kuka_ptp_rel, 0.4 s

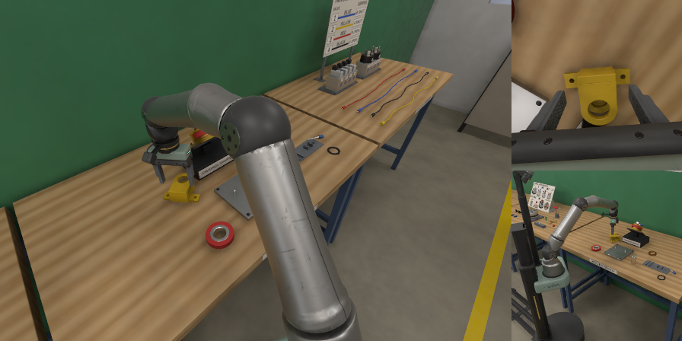R joints -9 37 21 78 -11 70 -130, 584 225 83, -5 2 -100, 35 94 0, 82. Torso joints 455. Base. Head -15 42. Camera 13 128 593, 72 -20 -67, -26 -96 0

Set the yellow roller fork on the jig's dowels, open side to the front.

PTP_REL {A1 0.00, A2 0.63, A3 -0.10, A4 1.27, A5 -0.28, A6 -1.85, A7 0.23}
